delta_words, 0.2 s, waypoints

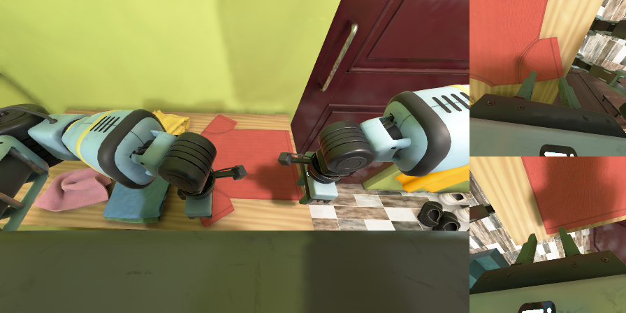R 195 430 169, 1 100 -1, 9 0 100, 45. L -73 415 130, -1 100 0, 4 0 -100, 45. Base. Head 0 56. Camera 486, 0 83 56, 100 0 0

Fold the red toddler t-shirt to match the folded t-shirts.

R down 18 cw 2 open 1 L right 3 down 26 near 11 cw 3 B500500500 E500498
